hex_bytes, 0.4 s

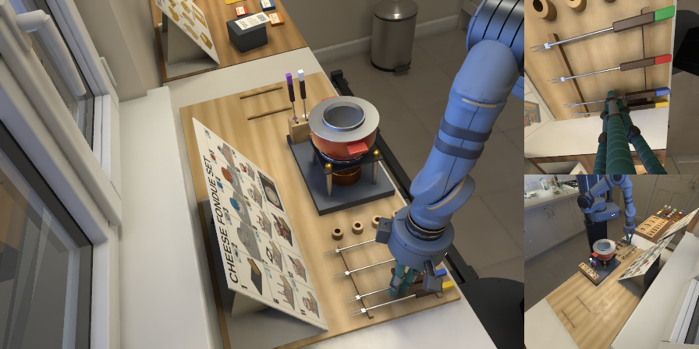R 166 831 432, -14 99 -3, 71 12 69, 8. Base. Camera 1662, -10 73 68, 99 13 0

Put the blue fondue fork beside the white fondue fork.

8717E25A488F6E39B4FFF800800800
